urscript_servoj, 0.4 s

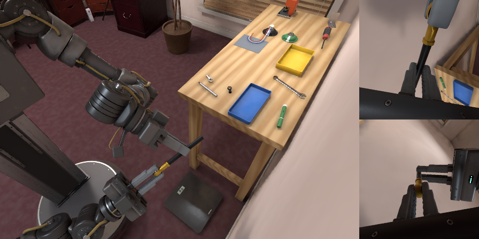R joints 39 2 -69 76 8 18 82, 551 206 190, 34 88 34, -76 5 64, 12. L joints 34 25 -27 128 -2 -111 95, 576 284 226, 73 29 -62, -67 47 -57, 11. Torso joints 735. Camera 747 85 683, -40 46 -79, 79 61 -5
servoj([0.6888, 0.0290, -1.1996, 1.3237, 0.1321, 0.3171, 1.4336]) # right
rq_move(228) # right
servoj([0.5877, 0.4317, -0.4791, 2.2346, -0.0413, -1.9441, 1.6664]) # left
rq_move(229) # left
set_torso([0.735])

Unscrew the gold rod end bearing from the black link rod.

servoj([0.8120, 0.0512, -1.4668, 1.2984, 0.4168, 0.2853, 0.6075]) # right
rq_move(255) # right
servoj([0.5895, 0.4310, -0.4830, 2.2339, -0.0438, -1.9477, 1.6700]) # left
rq_move(254) # left
